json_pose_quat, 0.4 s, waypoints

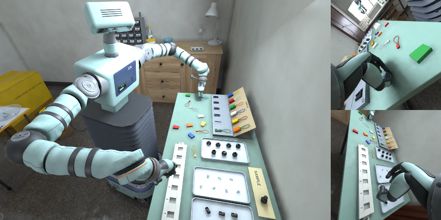R 502 -360 163, 1 0 -100, 50 87 1, 15, tips 14 20 91, 14 59 91, 5 36 62. L 420 367 2, 2 -8 -100, -29 95 -8, 0, tips 15 -29 91, 16 -46 92, 5 -37 59. Base. Camera 659 -618 688, -37 69 -62, 90 42 -6
{"right": {"position": [0.502, -0.360, 0.163], "rotation": [0.002, 0.258, 0.966, 0.002], "gripper": 0.015, "thumb": [0.014, 0.020, 0.091], "index": [0.014, 0.059, 0.091], "middle": [0.005, 0.036, 0.062]}, "left": {"position": [0.420, 0.367, 0.002], "rotation": [0.004, -0.145, 0.989, -0.042], "gripper": 0.000, "thumb": [0.015, -0.029, 0.091], "index": [0.016, -0.046, 0.092], "middle": [0.005, -0.037, 0.059]}, "base": [0.000, 0.000, 0.000]}

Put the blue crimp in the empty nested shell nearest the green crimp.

{"right": {"position": [0.502, -0.360, 0.162], "thumb": [0.014, 0.019, 0.091]}, "left": {"position": [0.422, 0.366, 0.054], "rotation": [-0.016, -0.146, 0.989, -0.034], "thumb": [0.015, -0.030, 0.089], "index": [0.016, -0.044, 0.091], "middle": [0.005, -0.037, 0.060]}}
